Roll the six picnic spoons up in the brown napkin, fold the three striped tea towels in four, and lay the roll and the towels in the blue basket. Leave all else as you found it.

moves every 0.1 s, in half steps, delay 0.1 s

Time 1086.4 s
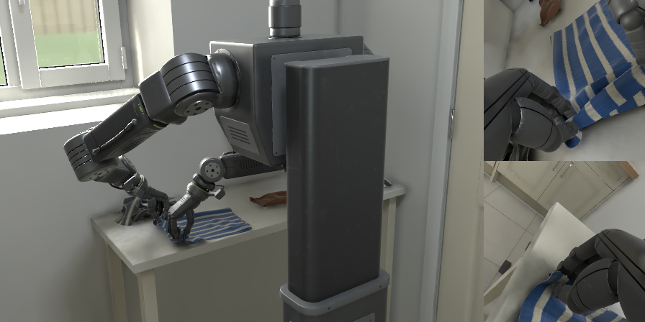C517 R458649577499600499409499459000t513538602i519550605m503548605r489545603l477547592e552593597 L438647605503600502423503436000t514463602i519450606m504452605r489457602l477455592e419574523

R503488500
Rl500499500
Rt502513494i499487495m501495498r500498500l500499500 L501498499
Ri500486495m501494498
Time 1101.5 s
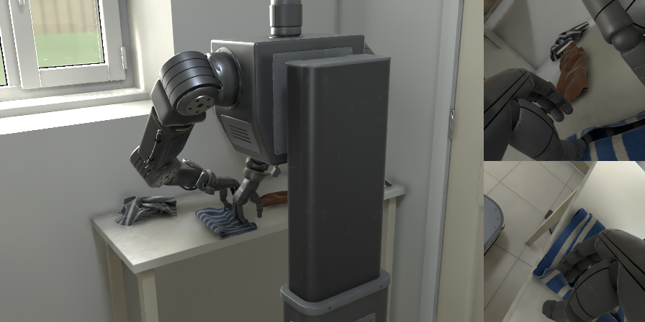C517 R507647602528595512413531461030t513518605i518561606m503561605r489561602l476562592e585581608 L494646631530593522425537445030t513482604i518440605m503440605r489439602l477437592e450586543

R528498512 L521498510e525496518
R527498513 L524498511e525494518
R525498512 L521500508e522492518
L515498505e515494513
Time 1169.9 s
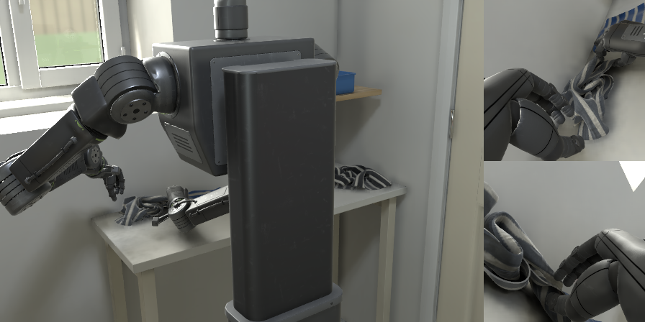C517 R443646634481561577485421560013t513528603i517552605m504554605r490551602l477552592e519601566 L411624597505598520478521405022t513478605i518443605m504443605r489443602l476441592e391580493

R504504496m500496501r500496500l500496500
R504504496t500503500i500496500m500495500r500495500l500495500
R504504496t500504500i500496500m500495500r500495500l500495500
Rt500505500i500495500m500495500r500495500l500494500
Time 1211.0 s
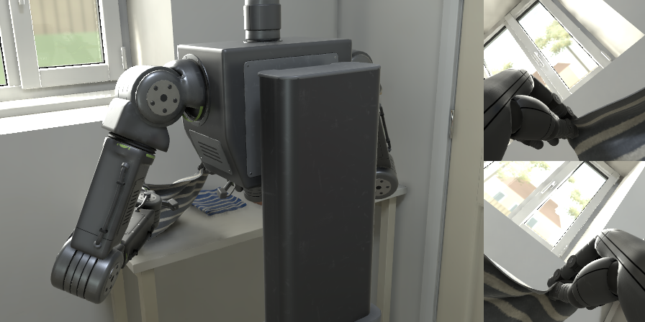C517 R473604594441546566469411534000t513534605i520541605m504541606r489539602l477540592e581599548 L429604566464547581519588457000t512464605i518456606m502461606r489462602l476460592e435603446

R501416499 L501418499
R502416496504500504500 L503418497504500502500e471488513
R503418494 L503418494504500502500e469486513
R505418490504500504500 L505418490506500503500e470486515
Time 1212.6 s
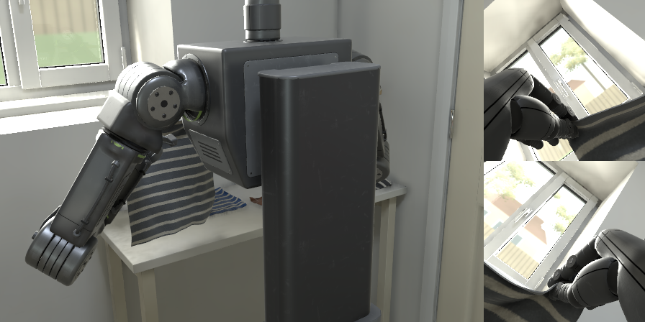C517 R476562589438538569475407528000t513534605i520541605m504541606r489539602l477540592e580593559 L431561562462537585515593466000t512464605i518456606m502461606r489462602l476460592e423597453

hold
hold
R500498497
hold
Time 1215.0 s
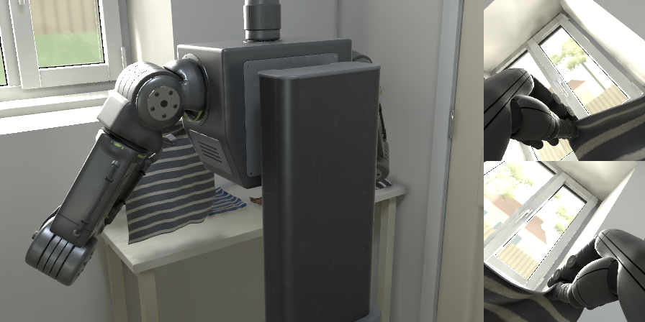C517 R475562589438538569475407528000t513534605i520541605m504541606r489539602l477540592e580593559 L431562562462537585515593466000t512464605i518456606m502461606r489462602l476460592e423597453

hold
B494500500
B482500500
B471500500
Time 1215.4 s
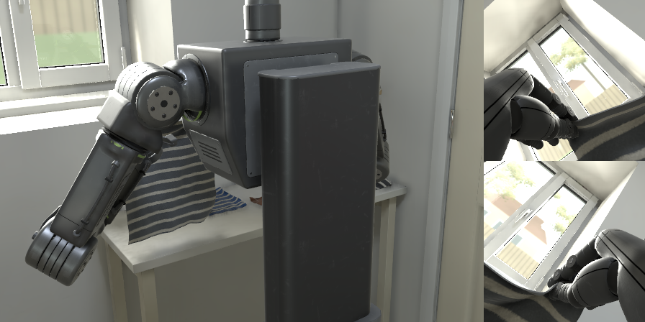C517 R475562589438538569475407528000t513534605i520541605m504541606r489539602l477540592e580593559 L431562562462538585515593466000t512464605i518456606m502461606r489462602l476460592e423597452

R507494487501500501500 B470500500
B481500500
hold
hold
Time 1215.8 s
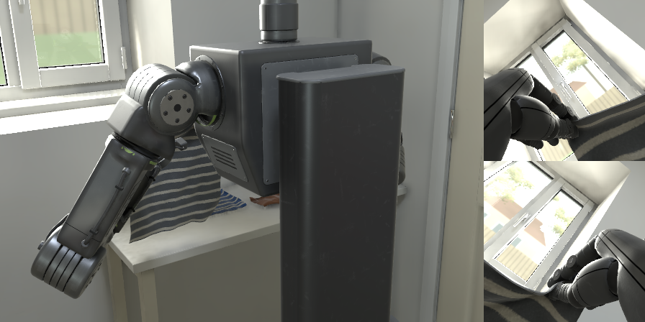C517 R483560577438537569475407527000t513534605i520541605m504541606r489539602l477540592e586593549 L439560550462537585515593467000t512464605i518456606m502461606r489462602l476460592e429597443

hold
hold
hold
hold
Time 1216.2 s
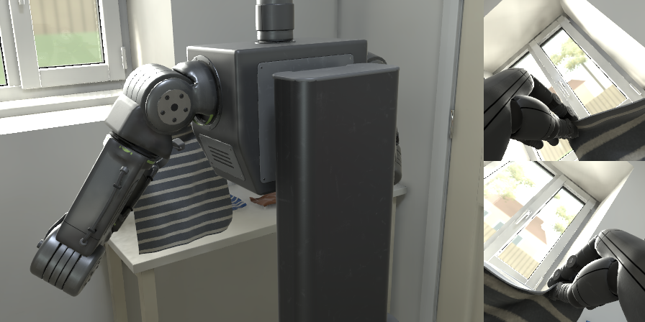C517 R480562582438538569475407528000t513534605i520541605m504541606r489539602l477540592e585593550 L436562554462538585515593465000t512464605i518456606m502461606r489462602l476460592e429597444

hold
hold
hold
R501498499
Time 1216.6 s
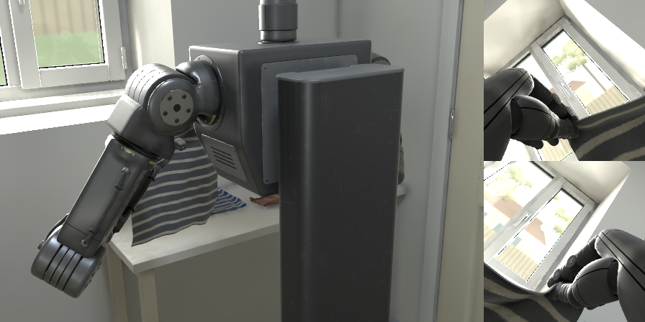C517 R481562580438537569475407528000t513534605i520541605m504541606r489539602l477540592e585593550 L437562552462537585515593466000t512464605i518456606m502461606r489462602l476460592e429597444

hold
hold
hold
hold
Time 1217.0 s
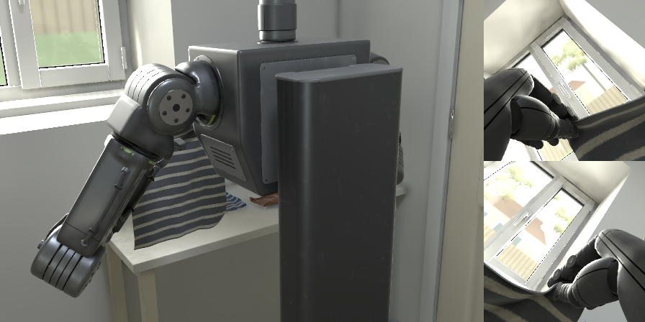C517 R481561580438537569475407528000t513534605i520541605m504541606r489539602l477540592e586593550 L437562552462537585515593466000t512464605i518456606m502461606r489462602l476460592e429597444

hold
hold
R512506483504500504500 L510504482506500503500
R522514471508500509500 L516512468510500505500
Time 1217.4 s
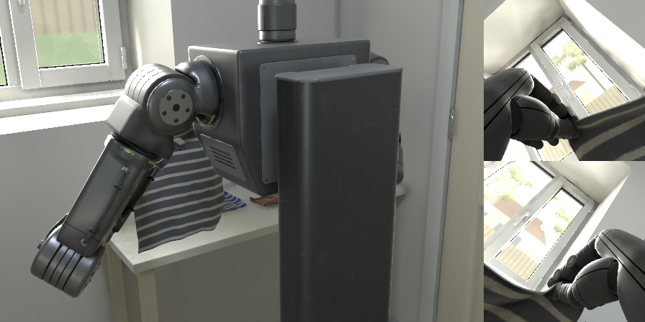C517 R481562580438537569475407528000t513534605i520541605m504541606r489539602l477540592e586593550 L437562553462537585515593466000t512464605i518456606m502461606r489462602l476460592e429597444

R526522464511500509500 L522522460513500505500
R525528465510500507500 L521528461513500505500
R518538475 L515538472
R512548483 L509548483
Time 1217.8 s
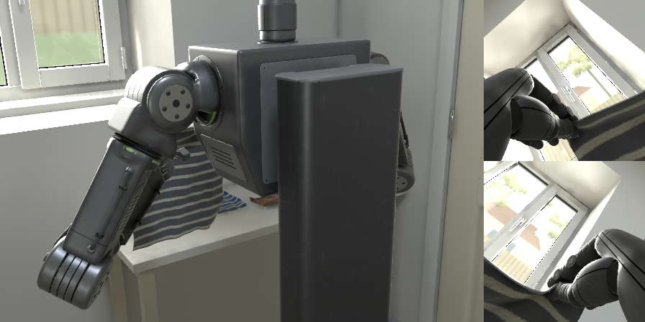C517 R485565575437531571479405523000t513534605i520541605m504541606r489539602l477540592e590595543 L440565547461531587513595472000t512464605i518456606m502461606r489462602l476460592e435599436

R505554490e518502478 L505554490499500501500e519500471
R503556494 L503558494497500500500e513498476
R500558500499500499500 L500558500e509500486
R496558507497500497500 L497558506496500498500
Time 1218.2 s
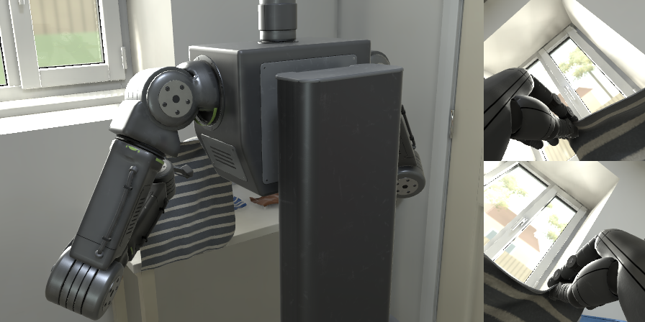C517 R486573573436530571480405522000t513534605i520541605m504541606r489539602l477540592e594595539 L441573545461530587512595472000t512464605i518456606m502461606r489462602l476460592e439600430

R491558514496500496500 L491556514494500497500
R487556521493500496500 L487556521493500496500
R484554526493500496500 L484554526493500496500
R481552532493500496500 L482554531493500496500
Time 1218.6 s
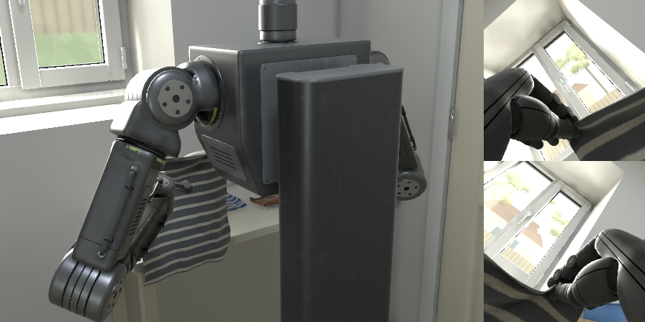C517 R485584575437533570478405524000t513534605i520541605m504541606r489539602l477540592e593596537 L440584547462533586513594470000t512464605i518456606m502461606r489462602l476460592e441600430

R478550535495500494500 L479550533493500498500
R478546538495500494500 L476546536492500497500
R475540540493500493500 L473540542492500497500
R473534545493500493500 L472534546490500495500
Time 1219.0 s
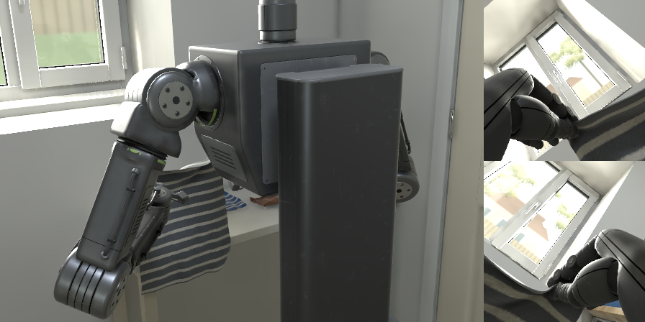C517 R481593582438537569475407528000t513534605i520541605m504541606r489539602l477540592e589598538 L436593553462537585515593466000t512464605i518456606m502461606r489462602l476460592e441602434

R472530549492500494500 L469530549492500497500
R470528550492500494500e465500527 L470528550490500495500
R469528551492500494500 L469528549490500495500
R469526551493500493500 L469528549490500495500e487498551
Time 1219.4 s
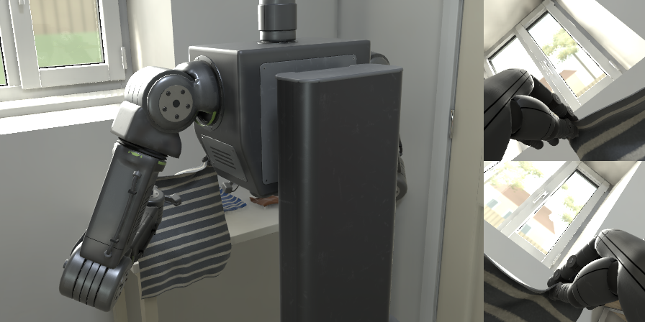C517 R476599590439542567472409532000t513534605i520541605m504541606r489539602l477540592e584599541 L431599562463542583517591461000t512464605i518456606m502461606r489462602l476460592e440603442

R470526550493500493500 L469526549490500495500
R469524549493500493500 L469526549492500497500
R470524547493500493500 L472522549492500497500
R470520547493500493500 L472520549492500497500
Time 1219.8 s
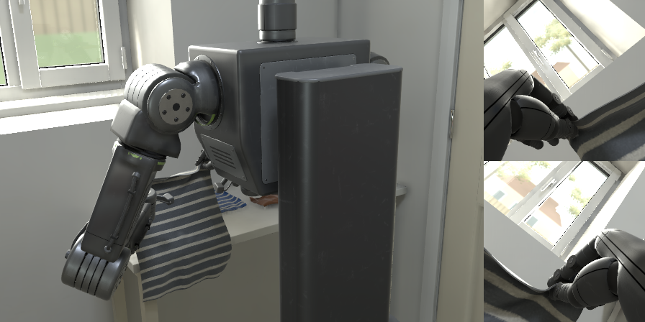C517 R470604599441548565468412535000t513534605i520541605m504541606r489539602l477540592e577598546 L425604571465548580520588456000t512464605i518456606m502461606r489462602l476460592e438603450

R472514546493500496500 L472514546492500497500
R473512545493500496500 L473512545493500498500
R475512543 L472510543494500497500
R475510543496500496500 L473510542494500497500
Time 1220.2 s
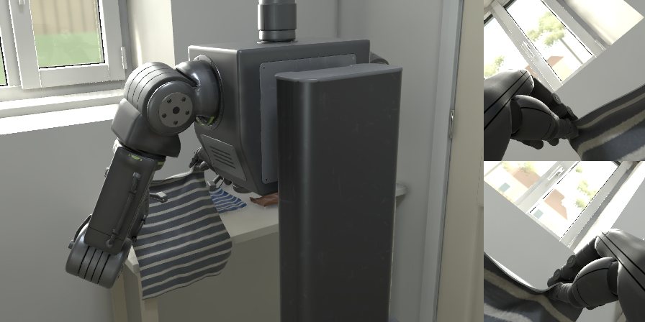C517 R465608607443552563465415539000t513534605i520541605m504541606r489539602l477540592e570598549 L420608579465552578521585452000t512464605i518456606m502461606r489462602l476460592e437602458

R473510545495500494500 L472510543494500497500e489486549
R472510543495500494500 L473510545493500498500e487484551
R472510543495500494500 L473510545493500498500
R473508545496500496500e458484526 L475510543492500497500
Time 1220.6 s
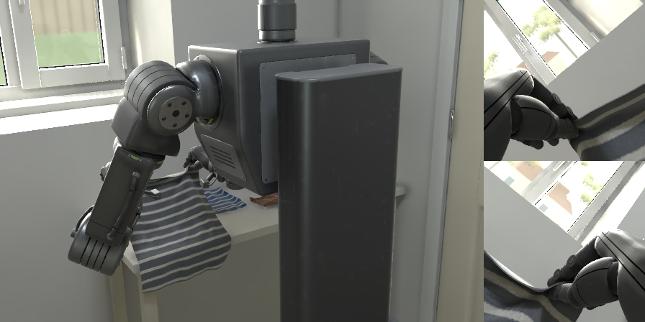C517 R460610615444556562463417541000t513534605i520541605m504541606r489539602l477540592e563596552 L415610587466555576522583449000t512464605i518456606m502461606r489462602l476460592e435600466

R475508543496500496500e457482524 L475510543493500496500
R475510543496500496500e456480523 L472510543494498497500
R473510542493500496500 L473510545494498497500
R475510540493500496500 L475510540494500497500
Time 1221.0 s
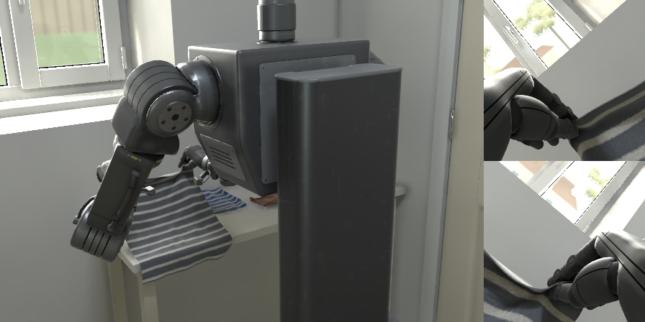C517 R455612623446559560460419543000t513534605i520541605m504541606r489539602l477540592e556594556 L410612595467559574524581446000t512464605i518456606m502461606r489462602l476460592e435598475

R482504528 L484506526
L491502511497500500500
hold
L503496497
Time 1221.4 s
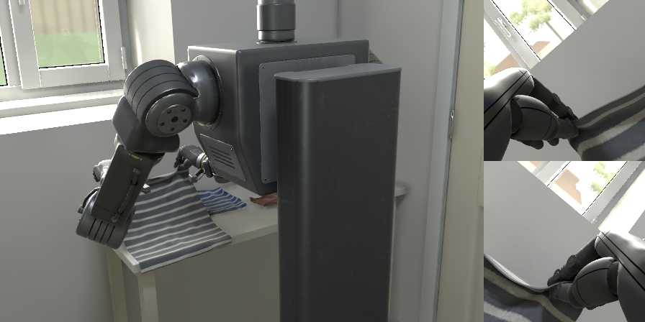C517 R451614629447562558459421546000t513534605i520541605m504541606r489539602l477540592e550591558 L406614601468561572525579444000t512464605i518456606m502461606r489462602l476460592e435595482

hold
hold
hold
hold
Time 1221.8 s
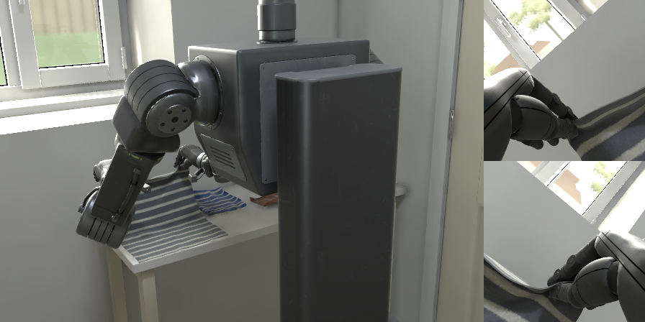C517 R451614629447562558459421546000t513534605i520541605m504541606r489539602l477540592e550591558 L406614601468562572525579444000t512464605i518456606m502461606r489462602l476460592e435595482

hold
hold
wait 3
R498498504 L497498503
R495500510 L493498510
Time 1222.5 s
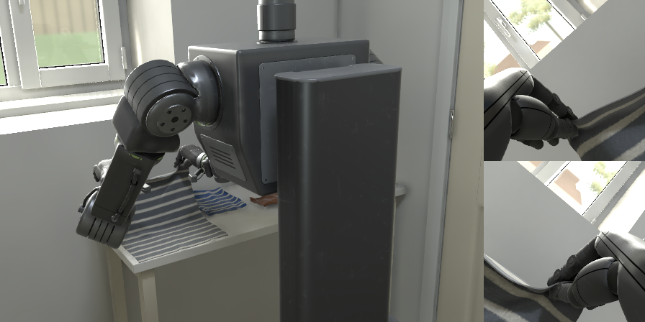C517 R451614629447562558459421546000t513534605i520541605m504541606r489539602l477540592e550591558 L406614601468562572525579444000t512464605i518456606m502461606r489462602l476460592e435595482

R491500514 L491498514
R491500514 L490498515
R491498514501502499500 L492496515e496484525
R493498513 L493496513e492482524
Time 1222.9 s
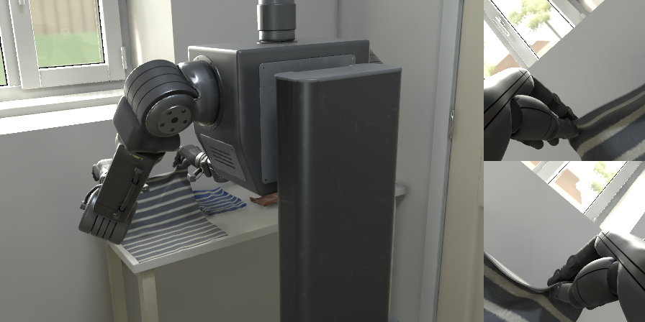C517 R450614631447562558459421546000t513534605i520541605m504541606r489539602l477540592e547590559 L405614603468562572525579444000t512464605i518456606m502461606r489462602l476460592e436594485

R495498510 L496498507e494486517
R498498504500500500500 Le497492511
L500498500
hold
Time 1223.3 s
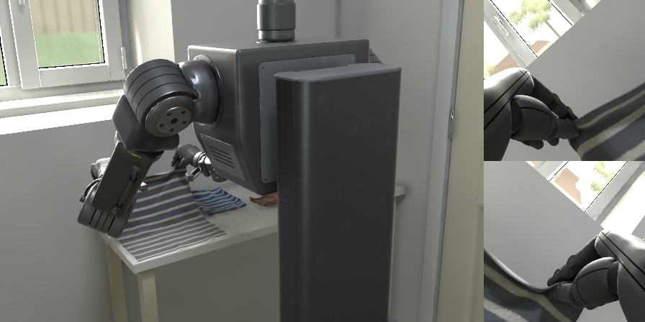C517 R449614633448561559459421546000t513534605i520541605m504541606r489539602l477540592e544589559 L403614605468562572525579444000t512464605i518456606m502461606r489462602l476460592e435592487

hold
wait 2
R502496496 L502496496
L502494496
hold
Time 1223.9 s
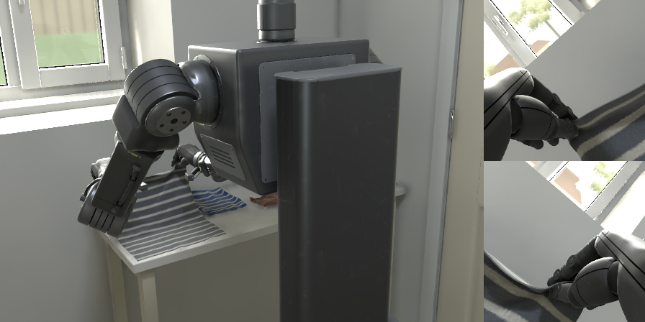C517 R449614633448561559459421546000t513534605i520541605m504541606r489539602l477540592e544589559 L403614605468562572525579444000t512464605i518456606m502461606r489462602l476460592e435592487

R503496497
hold
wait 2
R509498480 L510498482
R518498464 L518500464
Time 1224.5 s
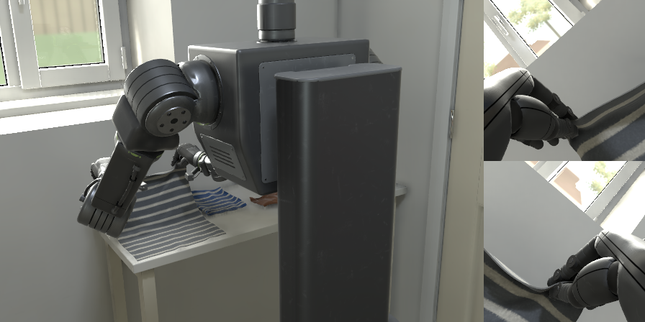C517 R449614633448561559459421546000t513534605i520541605m504541606r489539602l477540592e545589559 L403614605468562572525579444000t512464605i518456606m502461606r489462602l476460592e434592487

R526500448 L526500448501500499500
R528498446 L527498444
R527502447 L527500447
R525506451 L525506451
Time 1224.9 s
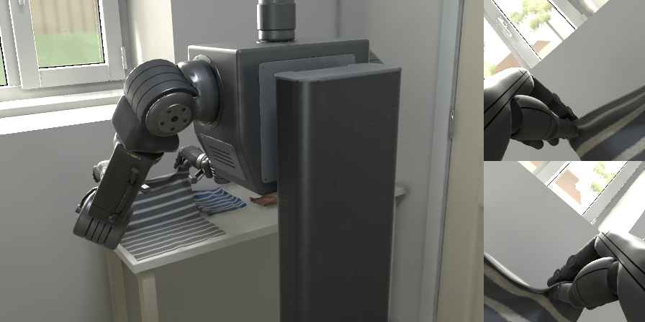C517 R452614626448561559459421546000t513534605i520541605m504541606r489539602l477540592e551593557 L407614598468561572525579444000t512464605i518456606m502461606r489462602l476460592e434595479

R524514455 L522514457
R522520460e530514485 L522520460
R521524464 L521526464
R521528467 L521530464e509514472
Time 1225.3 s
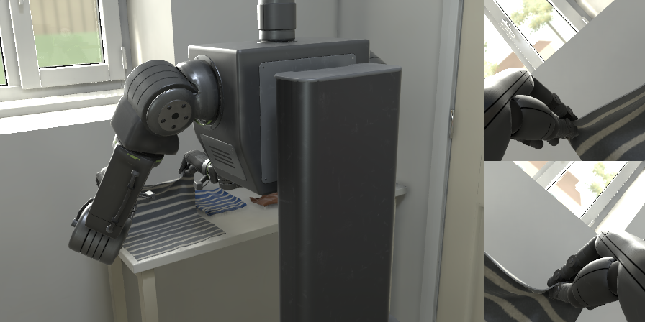C517 R456616619448562559459421546000t513534605i520541605m504541606r489539602l477540592e558596553 L411616590468561572525579444000t512464605i518456606m502461606r489462602l476460592e435599471

R521534467 L521532467
R521534467 L519534468
R521534467 L519536468
R519534468 L519534468
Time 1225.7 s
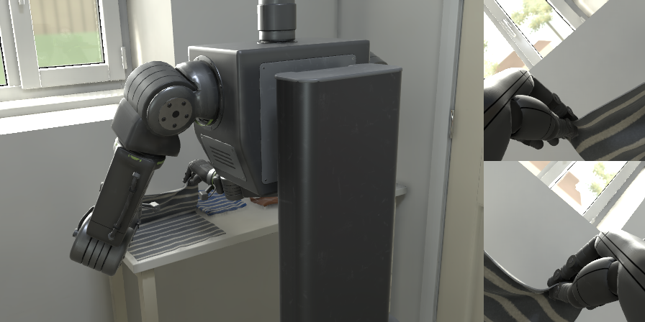C517 R460622613448561559459421546000t513534605i520541605m504541606r489539602l477540592e561598550 L414622585468561572525579444000t512464605i518456606m502461606r489462602l476460592e437601466

R519534468 L522534468
R519536468 L522534468
R519534468 L522534468
R521536467 L519534468
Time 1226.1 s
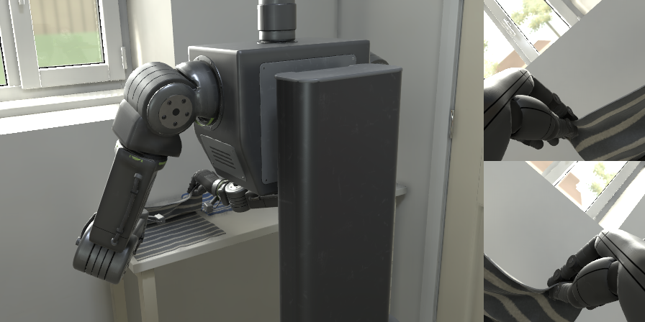C517 R463628608447561559459421546000t513534605i520541605m504541606r489539602l477540592e564600546 L418628579468561572525579444000t512464605i518456606m502461606r489462602l476460592e439603461

R521534467 L519534468
R521536467 L519536468
R519534468 L519536468
R519532471 L519534468
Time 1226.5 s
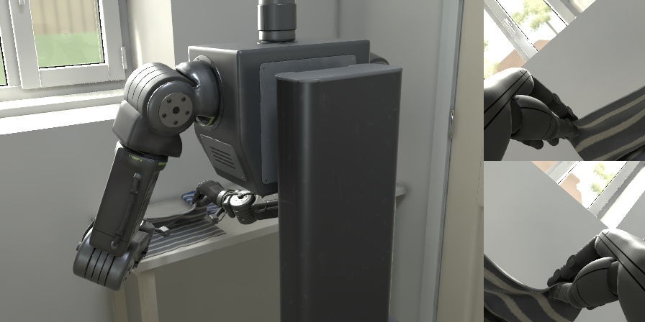C517 R467634602447561559459421546000t513534605i520541605m504541606r489539602l477540592e567602543 L421634574468561572525579444000t512464605i518456606m502461606r489462602l476460592e440604458

R513522479 L513522476
R507510487
hold
hold
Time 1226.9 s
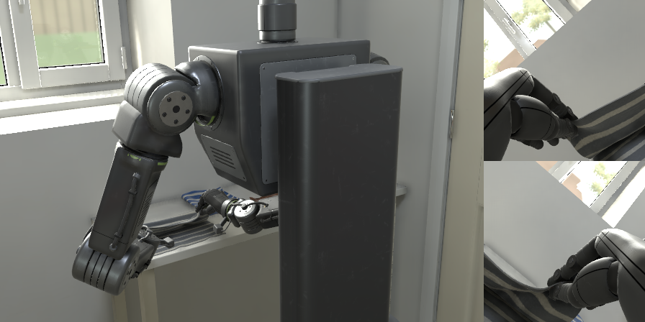C517 R469639598447561559459421546000t513534605i520541605m504541606r489539602l477540592e568602541 L424639570468561572525579444000t512464605i518456606m502461606r489462602l476460592e441604455

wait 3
R501500499 L501500499
hold
R500500500
hold
